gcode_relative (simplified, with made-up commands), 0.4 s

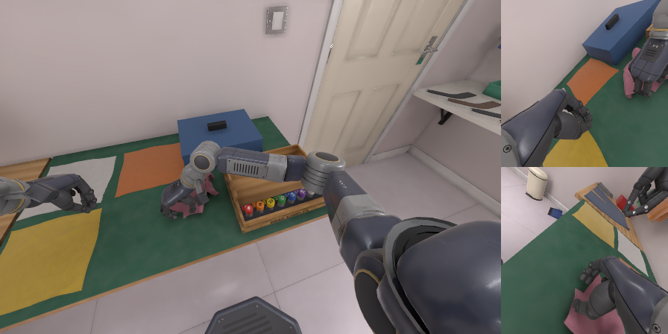R 461 93 27, 0 0 -100, 5 100 0, 38, tips 15 20 124, 23 73 125, 7 73 126, -10 40 67, -22 39 60. L 461 290 158, 0 -1 -100, -98 22 0, 0, tips 16 -44 124, 23 -54 125, 6 -51 125, -10 -41 61, -21 -40 55. Base. Camera 110 -23 553, 66 -21 -72, -31 -95 0

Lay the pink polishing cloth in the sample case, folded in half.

T1 G91 G1 X-0.5 Y0.4 Z-6.7 A0.0 B0.0 C0.0 S38.0
T2 G91 G1 X0.0 Y0.0 Z0.0 A0.0 B0.0 C0.0 S0.6
